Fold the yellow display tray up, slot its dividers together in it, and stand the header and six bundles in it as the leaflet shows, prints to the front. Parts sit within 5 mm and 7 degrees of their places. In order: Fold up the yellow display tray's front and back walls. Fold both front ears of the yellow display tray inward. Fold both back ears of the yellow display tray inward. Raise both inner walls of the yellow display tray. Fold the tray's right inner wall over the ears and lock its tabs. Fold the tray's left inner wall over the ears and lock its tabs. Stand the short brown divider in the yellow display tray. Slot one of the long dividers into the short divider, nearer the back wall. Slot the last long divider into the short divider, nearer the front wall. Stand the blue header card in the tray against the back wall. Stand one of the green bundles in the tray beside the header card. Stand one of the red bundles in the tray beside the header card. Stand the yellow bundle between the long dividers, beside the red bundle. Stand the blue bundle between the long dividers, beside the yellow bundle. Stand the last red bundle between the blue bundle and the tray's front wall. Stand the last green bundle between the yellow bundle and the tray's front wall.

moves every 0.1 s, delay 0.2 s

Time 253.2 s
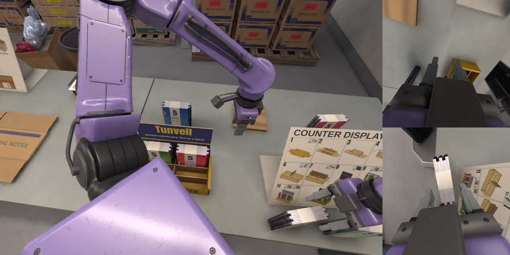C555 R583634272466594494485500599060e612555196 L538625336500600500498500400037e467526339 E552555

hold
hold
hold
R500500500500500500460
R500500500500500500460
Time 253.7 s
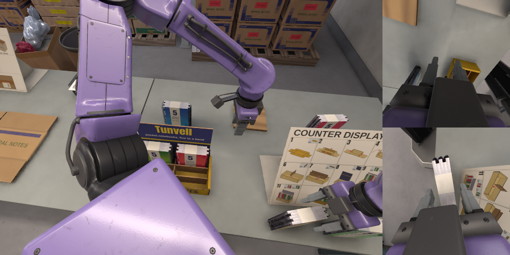C555 R582637272466594495485500599060e613557197 L538625336500600500498500400037e467526339 E552555

R500500500500500500460
R500500500500500500490
R500500500500500500490
R500500500500500500490
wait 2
R500494500
R499483500
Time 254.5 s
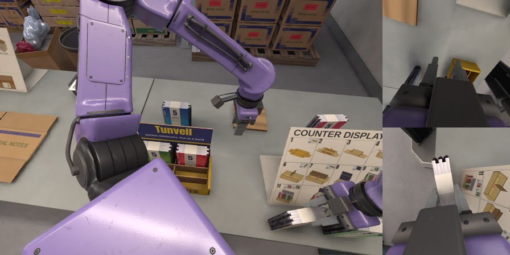C555 R582637272466594495485500599034e613557197 L538625336500600500498500400037e467526339 E552555

R490473503501501500500
R475470509502503500500e496486502
R459471515503504500500e494485510
R448473520504505500500e492484518
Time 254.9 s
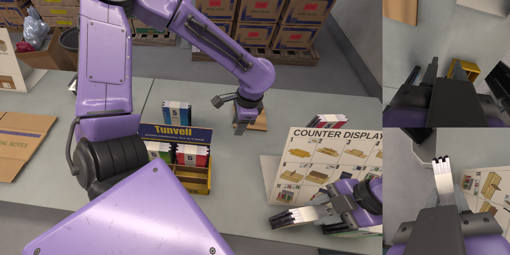C555 R581632272466594495485500599034e612554196 L538625336500600500498500400037e466526339 E552555

R442475522504505500500e489482523
R439477523504506500500
R438479523504506500500
R438480523505506500500
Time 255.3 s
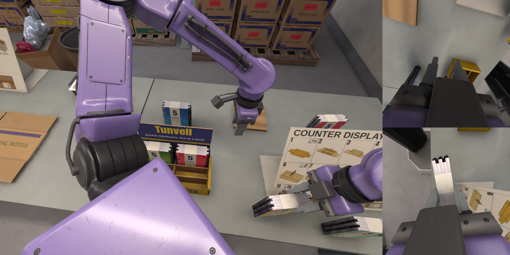C555 R564623279467594501491496600034e610549201 L538625336500600500498500400037e467526339 E552555

R437483523505505501500
R436486524505505501500e476483536
R436489524505506501500e473485538
R436492524505506501500
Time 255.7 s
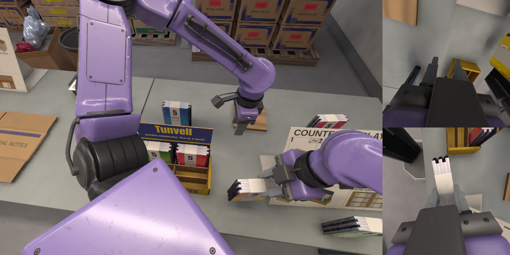C555 R544617286467594508497491600034e603541211 L538625336500600500498500400037e467526339 E552555

R436495524505506501500
R435497524505506501500
R438498523504506501500
R442498522504505501500
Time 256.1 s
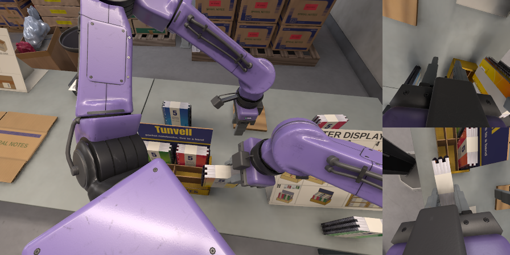C555 R522615294468593515504486599034e593537224 L538626336500600500498500400037e467526339 E552555

R455498517504504501500
R473499510
hold
hold
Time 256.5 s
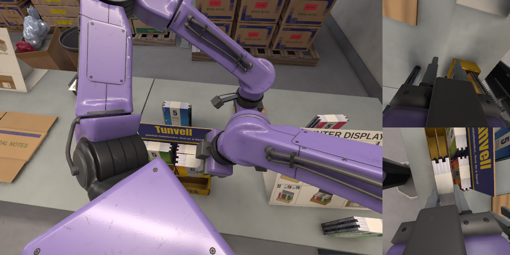C555 R505615301468593521510482598034e579532235 L538626336500600500498500400037e467526338 E552555

hold
hold
R496503505500499500500e498507506
R492508508500499499500e493509511
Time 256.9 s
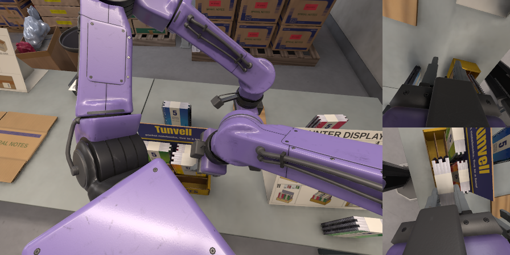C555 R503615301468592522510481598034e576532236 L538625336500600500498500400037e467527339 E552555

R492512508
R494513506500500499500
R500509502
R504505500500500499500
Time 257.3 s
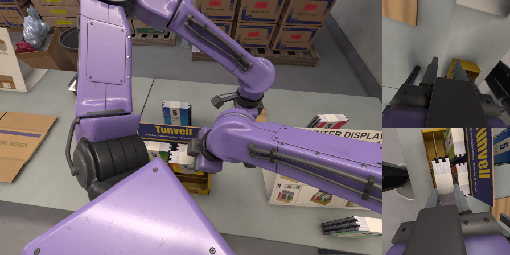C555 R501618303469593521509481598034e575534239 L538625336500600500498500400037e467526339 E552555

R504502499500500498500
R501502498500500497500
R497501498500500497500
R496501497500500497500
